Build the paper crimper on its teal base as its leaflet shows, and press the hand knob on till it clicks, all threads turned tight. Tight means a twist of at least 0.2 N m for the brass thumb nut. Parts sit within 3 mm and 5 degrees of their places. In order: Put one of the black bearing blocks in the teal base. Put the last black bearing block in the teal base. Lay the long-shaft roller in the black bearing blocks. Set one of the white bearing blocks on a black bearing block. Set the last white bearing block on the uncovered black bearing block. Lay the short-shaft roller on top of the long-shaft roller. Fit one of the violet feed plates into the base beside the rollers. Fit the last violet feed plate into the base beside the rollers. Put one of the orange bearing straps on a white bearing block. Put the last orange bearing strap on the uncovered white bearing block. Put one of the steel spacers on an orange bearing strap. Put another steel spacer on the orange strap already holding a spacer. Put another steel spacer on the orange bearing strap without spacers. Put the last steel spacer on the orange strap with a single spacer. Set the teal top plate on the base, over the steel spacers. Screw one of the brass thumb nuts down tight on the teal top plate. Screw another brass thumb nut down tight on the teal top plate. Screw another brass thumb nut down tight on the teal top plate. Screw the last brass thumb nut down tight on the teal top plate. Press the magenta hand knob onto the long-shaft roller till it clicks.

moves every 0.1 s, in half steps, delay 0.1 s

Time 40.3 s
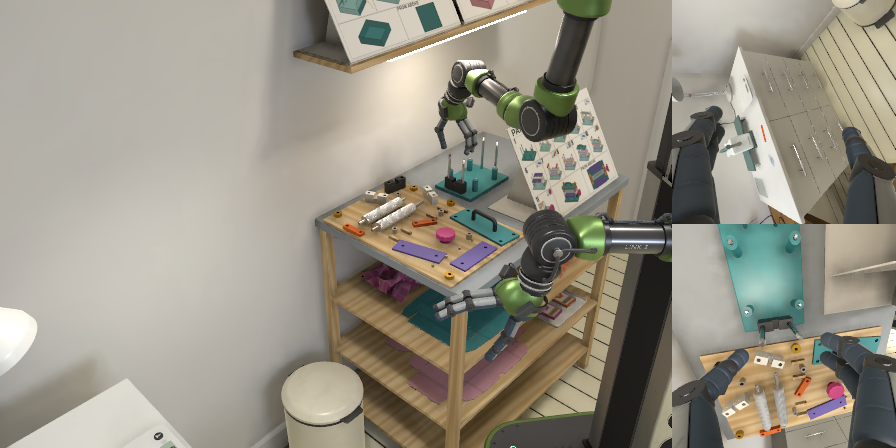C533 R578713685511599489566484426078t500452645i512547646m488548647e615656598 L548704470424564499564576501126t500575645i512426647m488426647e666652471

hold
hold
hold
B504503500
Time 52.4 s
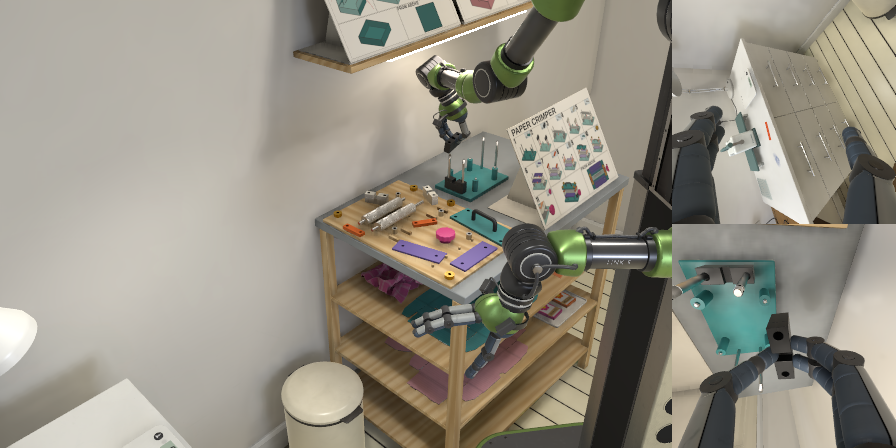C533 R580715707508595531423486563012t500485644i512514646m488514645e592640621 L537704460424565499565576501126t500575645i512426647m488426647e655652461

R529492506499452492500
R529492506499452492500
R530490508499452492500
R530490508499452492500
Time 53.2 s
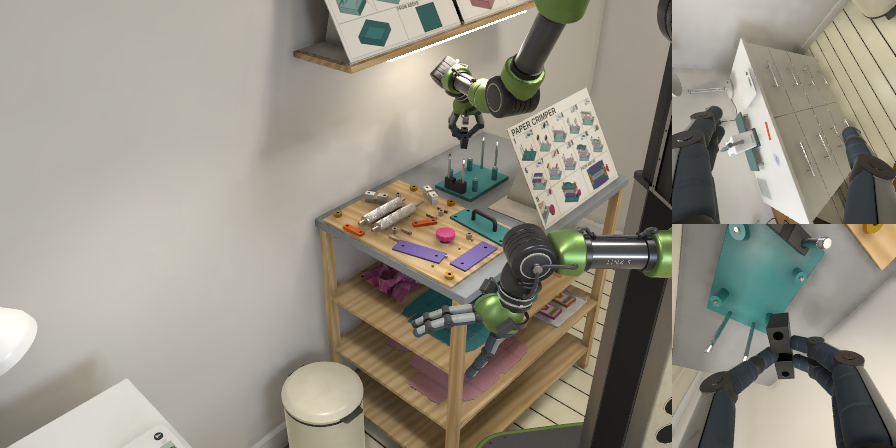C533 R589713710500595532401496512012t500485644i512514646m488514645e598647613 L537704460424564499564576501126t500575645i512426647m488426647e655652461

R539486507495452493500
R539486507495452493500
R542486507495452493500
R542486507494452495500
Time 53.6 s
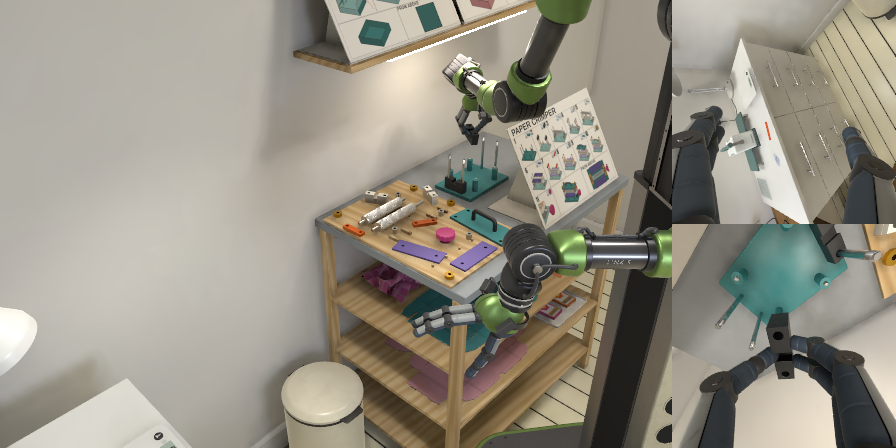C533 R594711712496596529401499487012t500485644i512514646m488514645e601649610 L537704460424564499564576501126t500575645i512426647m488426647e655652461

R544486507494452495500
R546486508494452495500
R547488506494454495500
R547490506493456496500
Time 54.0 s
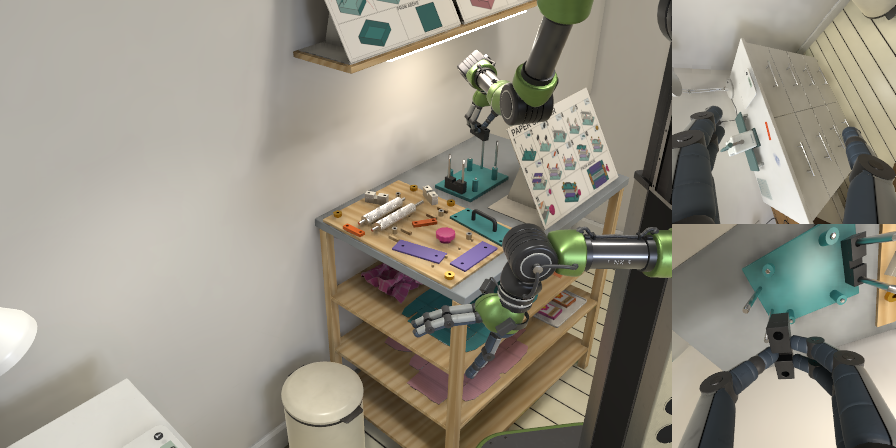C533 R601709713491597523408501460012t500485644i512514646m488514645e605650608 L537704460424564499564576501126t500575645i512426647m488426647e655652461

R544494507493460496500
R534504506494468498500
R524512502496476499500
R514512499
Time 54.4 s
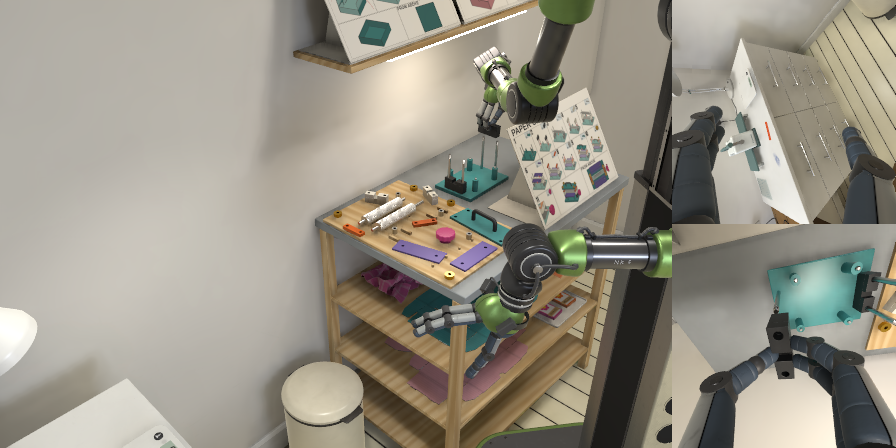C533 R608708714489598516421501438012t500485644i512514646m488514645e608650609 L537704460424564499564576501126t500575645i512426647m488426647e655652461

hold
hold
hold
Rt500518493i500479490
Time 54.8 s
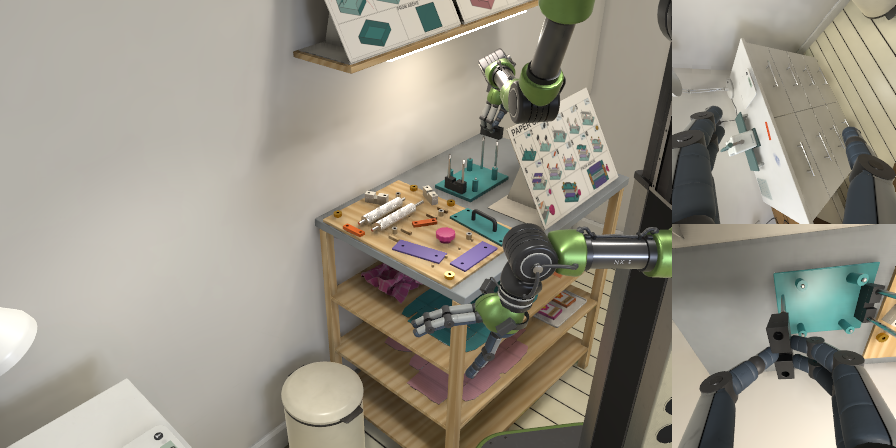C533 R611710714488598513427500432012t500485644i512514646m488514645e609650609 L537704460424564499564576501126t500575645i512426647m488426647e655652461

hold
R500498497501502498500
R498500496502504494500
R495502493504504493500
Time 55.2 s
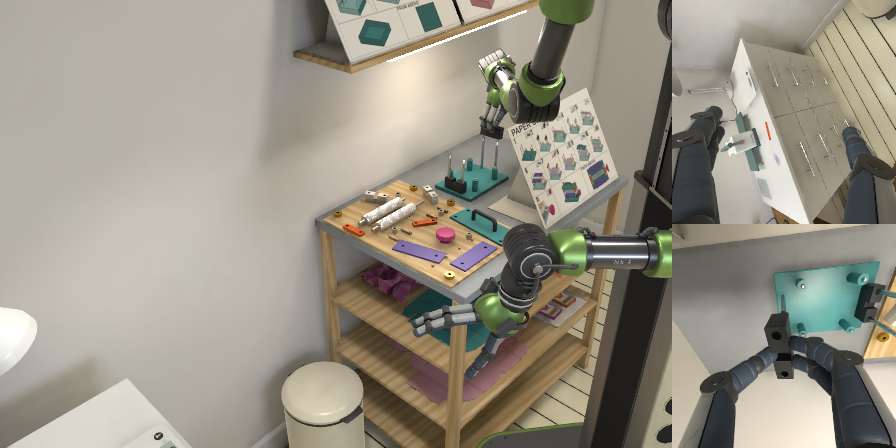C533 R611710714488598514426501433012t500484645i512512646m488513645e609650609 L537704460424564499564576501126t500575645i512426647m488426647e655652461

R494502492505506491500
R495502493
R498504496
R500506497
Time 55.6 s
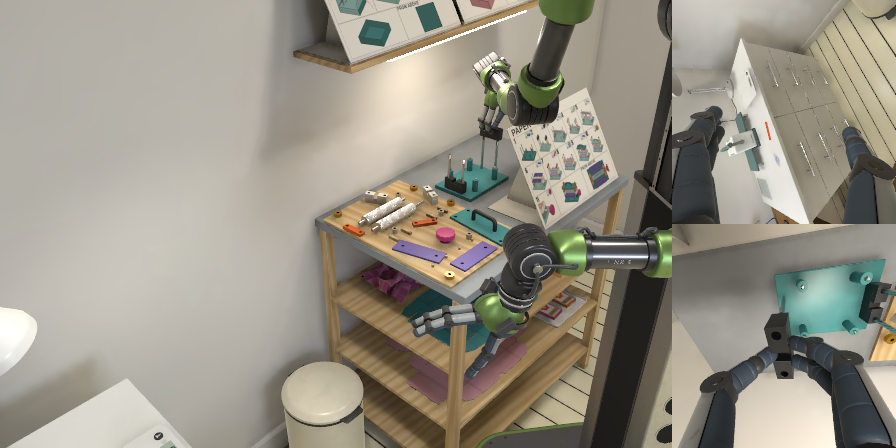C533 R610711714493598516424505435012t500484645i512512646m488513645e608650607 L537704460424564499564576501126t500575645i512426647m488426647e655652461

R501508498
R501508498t500520491m500487495
R501508498
hold
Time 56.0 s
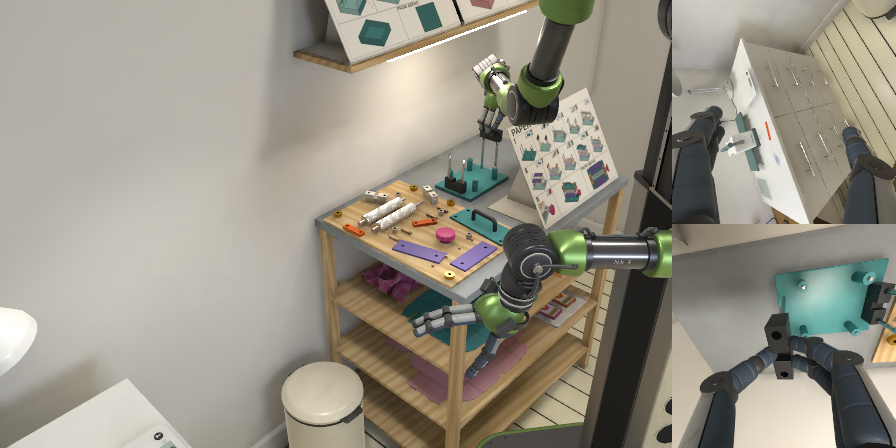C533 R610713714493598517424506435012t500484645i512512646m488513645e608650607 L537704460424564499564576501126t500575645i512426647m488426647e655652461

hold
hold
hold
R501520498
R501544498500500497500
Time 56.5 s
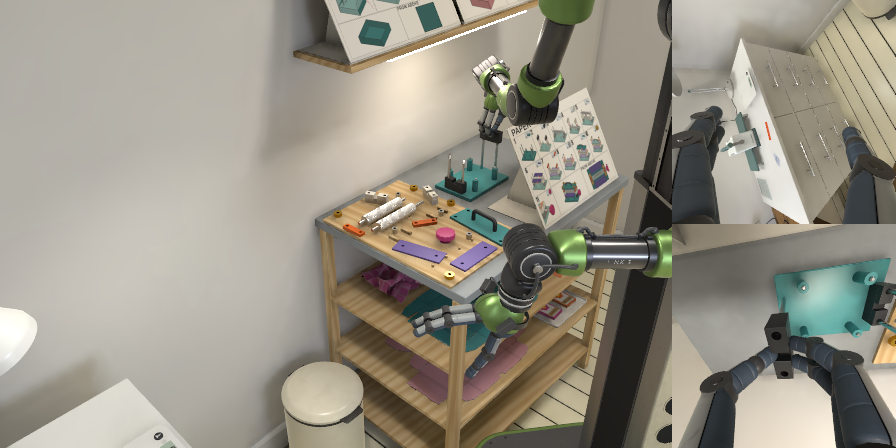C533 R610713714493598516424506435012t500484645i512512646m488513645e608650607 L537704460424564499564576501126t500575645i512426647m488426647e655652461

R501564498
R501574498
R503578497
R503580497
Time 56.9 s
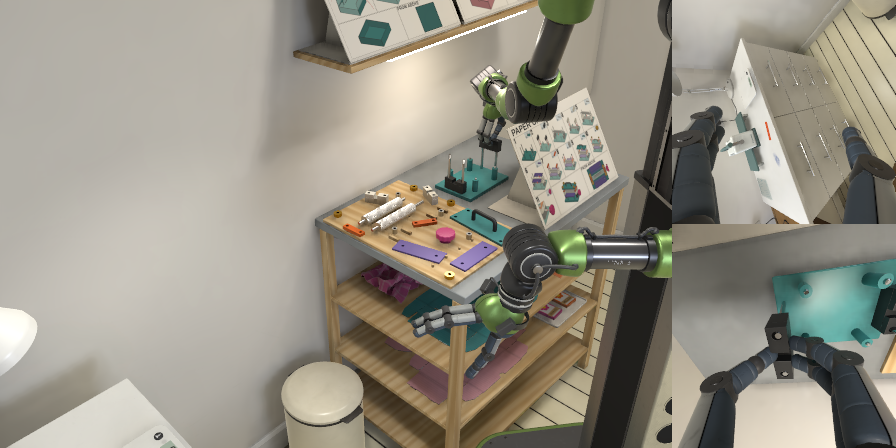C533 R610723714495599516424506435012t500484645i512513646m488513645e607649609 L537704460424564499564576501126t500575645i512426647m488426647e655652461

R503576497
R503570497
R501554498
R503536497
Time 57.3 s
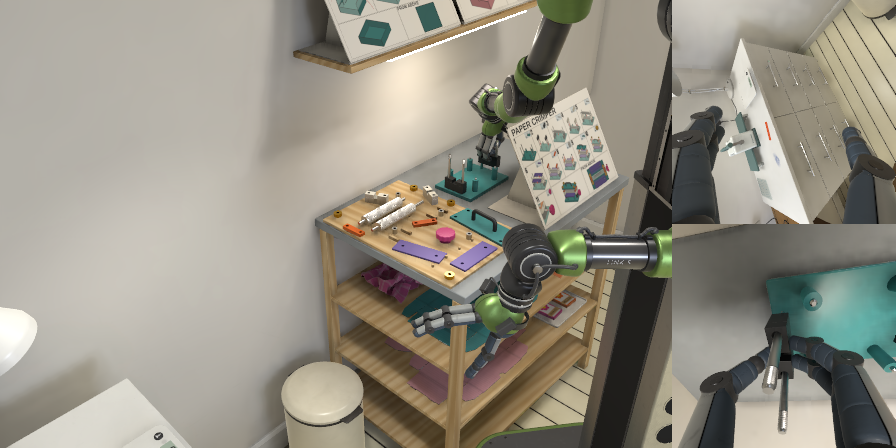C533 R610734714495599516424507435012t500484645i512513646m488514645e607647615 L537704460424565499564576501126t500575645i512426647m488426647e655652461

R503518497
hold
R503502497
hold
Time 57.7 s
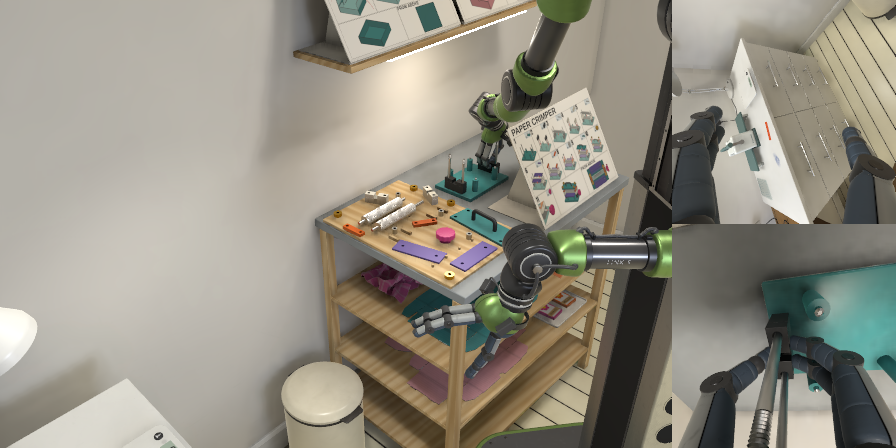C533 R610741714495598517424507435012t500484645i512513646m488514645e607645618 L537704460424564499564576501126t500575645i512426647m488426647e655652461

hold
R501504498t500515494i500485493m500490496
Rt500505498i500495498m500497499
Rt500499500i500501500m500501500
R503498497t500498500i500502500m500502500
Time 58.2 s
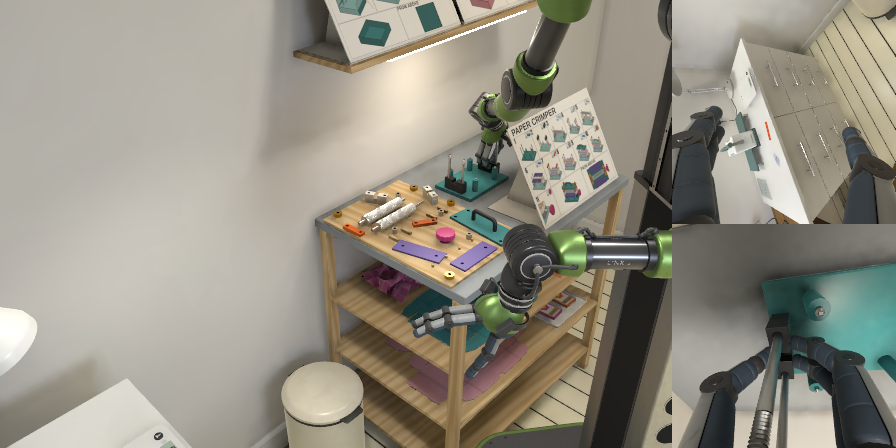C533 R610741714495598517424507435013t500484645i512514646m488515645e606645618 L537704460424564499564576501126t500575645i512426647m488426647e655652461

R503480497t500497500i500502500m500503500
R501454498t500496500i500503500m500503500
R501416498t500489500i500511500m500510500
R498388496500502500500t500491500
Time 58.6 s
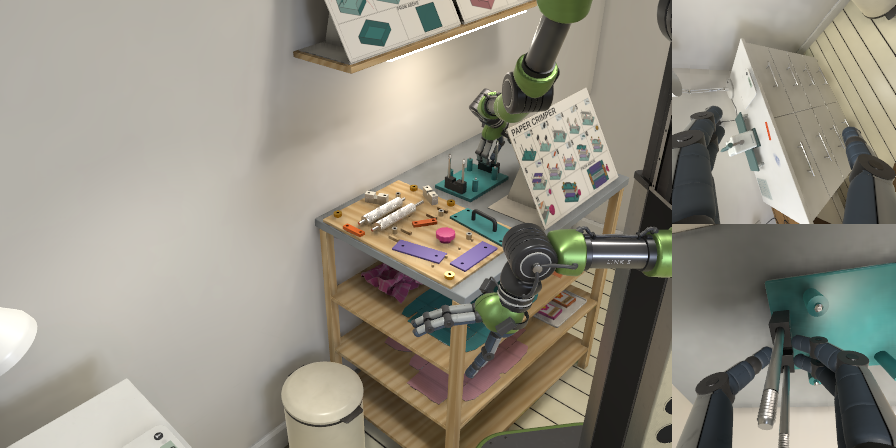C533 R610737714495599516424507435021t500480645i512517646m488518646e607646616 L537704460424564499564576501126t500575645i512426647m488426647e655652461

R479382490499510502500m500507501
R456392483496520502500
R423420476493532505500
R398448468492542506500
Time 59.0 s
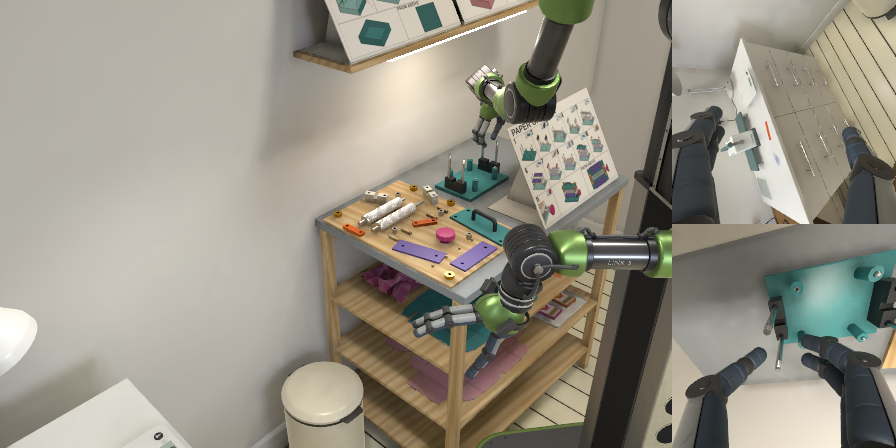C533 R606718712495599516420506440037t500472645i512527646m488526646e606649609 L538704459424564499564576501126t500575645i512426647m488426647e655652461

R381472461492546506500
R372488456493548508500
R369500450495550509500
R370510446495550512500
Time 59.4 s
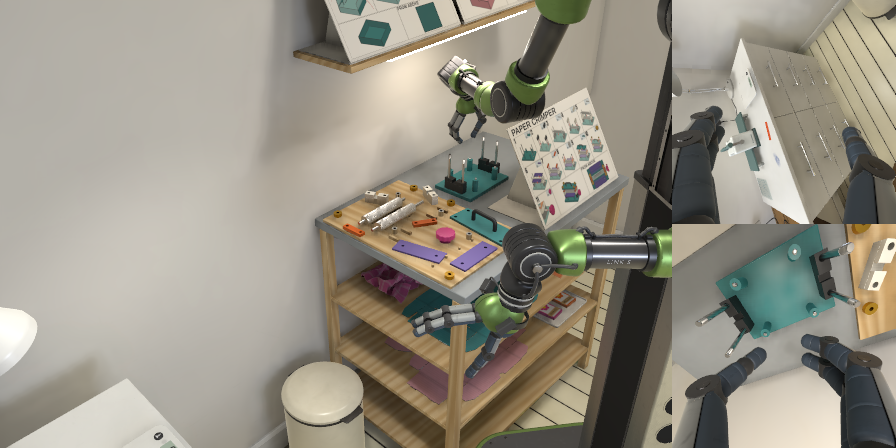C533 R586714706495599514407500463038t500472645i512527646m488527647e600648610 L537704460424564499564576501126t500575645i512426647m488426647e655652461

R372520443497548513500
R375528440498548514500
R380534434500548513500
R384538429500548513500
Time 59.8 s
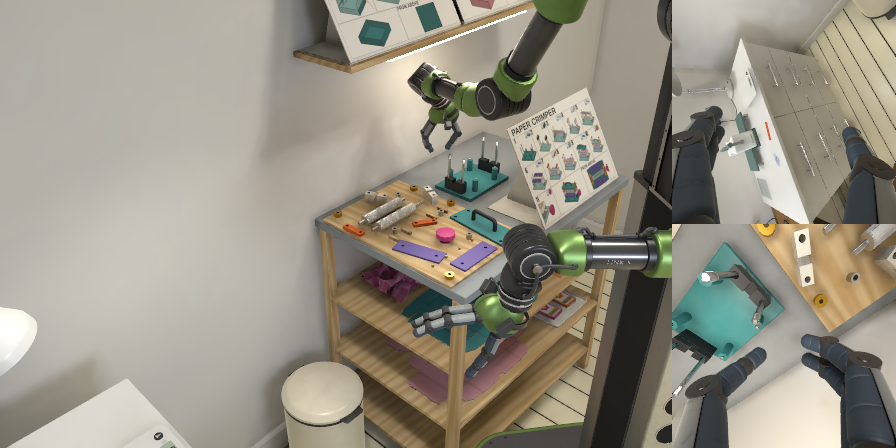C533 R564718697492599515401493491038t500472645i512527646m488527647e591646611 L537704460424565499564576501126t500575645i512426647m488426647e655652461

R391542422498546514500
R399542415498546514500
R408540408495548515500
R419536401494548513500
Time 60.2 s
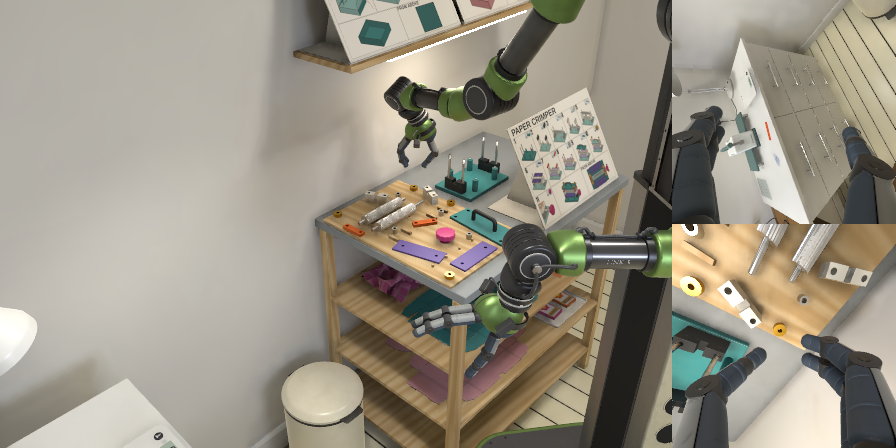C533 R546725684489598517403486518038t500472645i512527646m488527647e584645610 L537704460424565499565576501126t500575645i512426647m488426647e655652461

R430530395492548512500
R441526388489548509500
R450522383488548508500
R457520381485546505500
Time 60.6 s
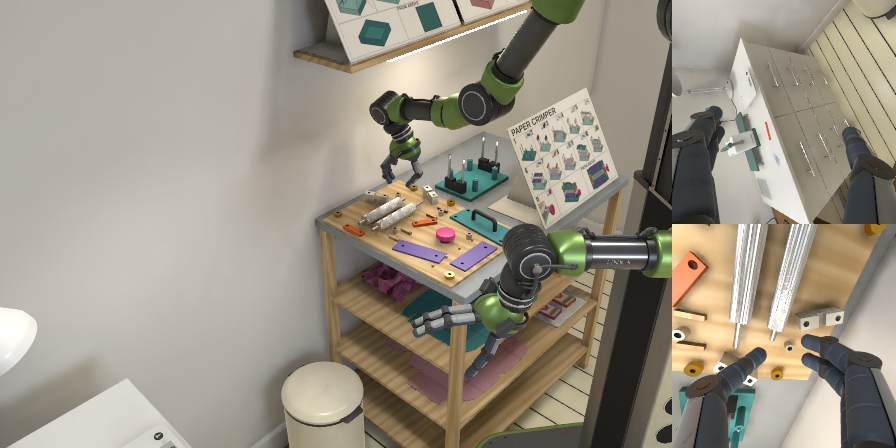C533 R534730669488598517411482542038t500472645i512527646m488527647e580646605 L537704460424565499565576501126t500575645i512426647m488426647e655652461

R466522383486544504500
R471524393486540504500
R482530416489532501500
R489530443492522501500
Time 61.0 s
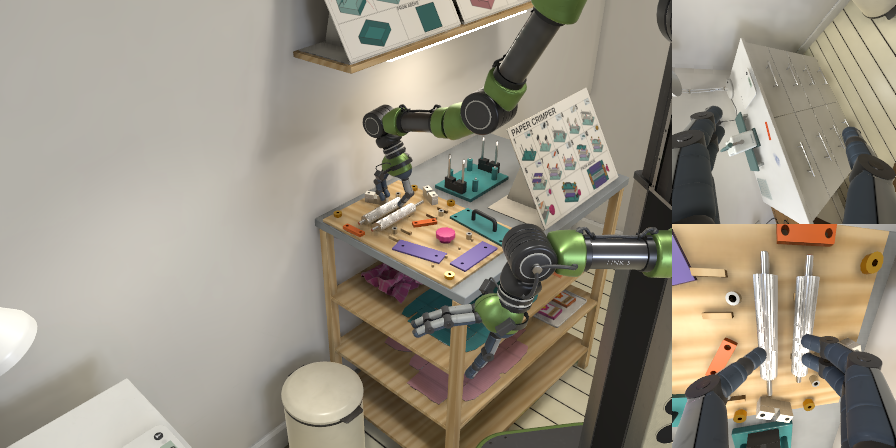C533 R527734648490599512427484566038t500472645i512527646m488527647e581648598 L537704460424565499565576501126t500575645i512426647m488426647e655652461

R496524468
hold
hold
hold
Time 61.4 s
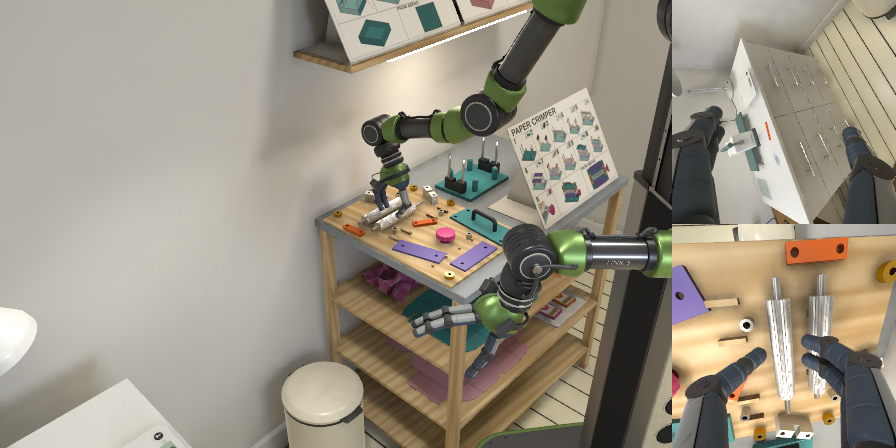C533 R526738642491599510432486572038t500472645i512527646m488527647e580649597 L537704460424565499565576501126t500575645i512426647m488426647e655652461

hold
R512504508499502502500
R520510517
R523520520
R518528516502502501500
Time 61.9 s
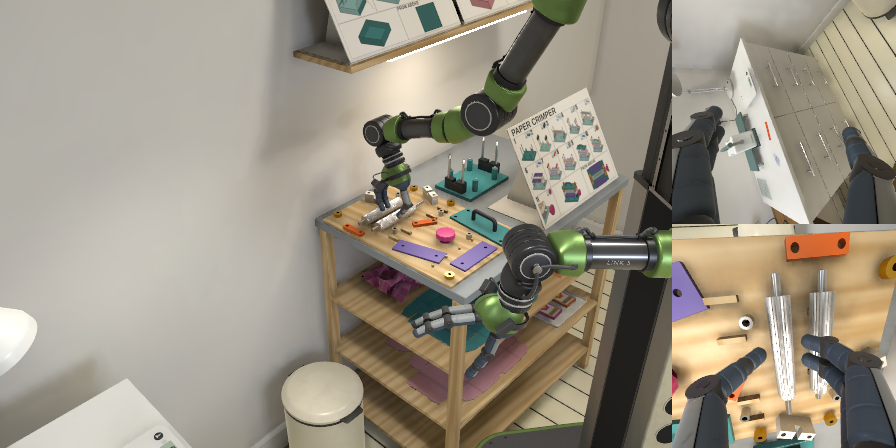C533 R527739643490599510433486573038t500472645i512527646m488527647e581648598 L537704460424565499565576501126t500575645i512426647m488426647e655652461

R512532508
R506528502
R503518500
hold
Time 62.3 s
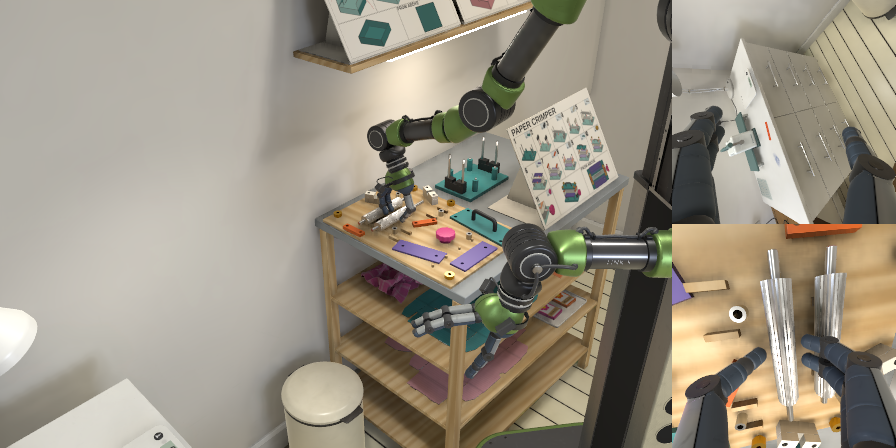C533 R529744645490599510433486573038t500472645i512527646m488527647e579647600 L537704460424565499565576501126t500575645i512426647m488426647e655652461

hold
hold
hold
Rt500504500i500496500m500495500
hold
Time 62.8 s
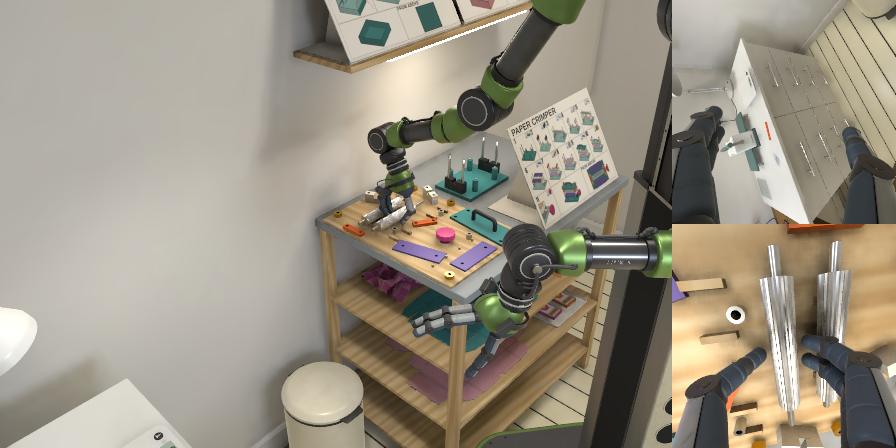C533 R529746645490599510433486573038t500472645i512527646m488527647e579647601 L537704460424565499564576501126t500575645i512426647m488426647e655652461

Rt500504500m500495500
Rt500504500i500496500m500495500
Rt500504500i500496500m500495500
Rt500504501m500499500
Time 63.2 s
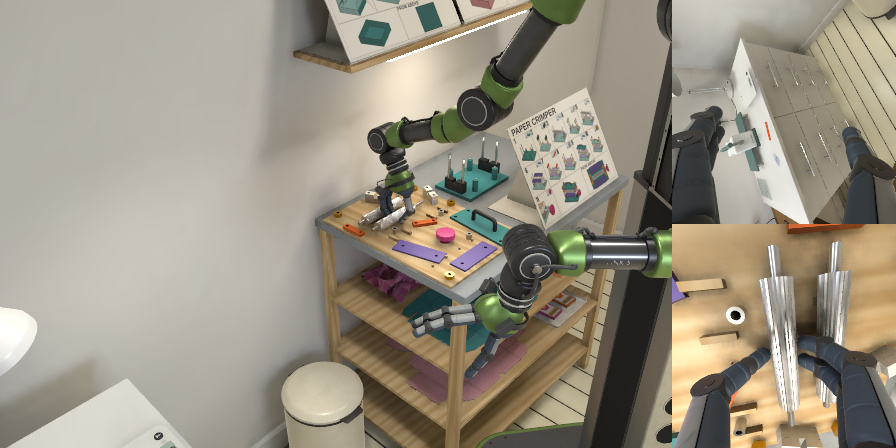C533 R529746645490599510433486573027t500477645i512522646m488521647e579647601 L537704460424565499565576501126t500575645i512426647m488426647e655652461

Rt500499500i500496500
Rt500504498i500498499m500495498
Rt500513495i500491497m500487496
Rt500521491i500485494m500481493
R503488500t500522491i500483494m500480493
R503470500
